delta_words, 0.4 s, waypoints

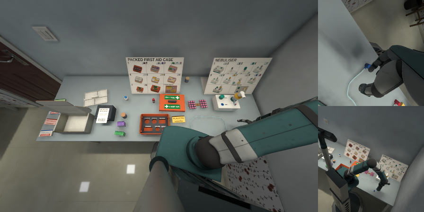R 549 720 175, -27 81 52, -3 53 -85, 22, tips 15 21 124, 15 72 125, 6 43 75. Base. Camera 822, 0 92 40, 100 0 0

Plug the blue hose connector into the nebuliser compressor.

R left 3 down 16 near 27 tipnear 12 cw 18 tipleft 14 open 1t500500500i500500500m500500500 B500500500
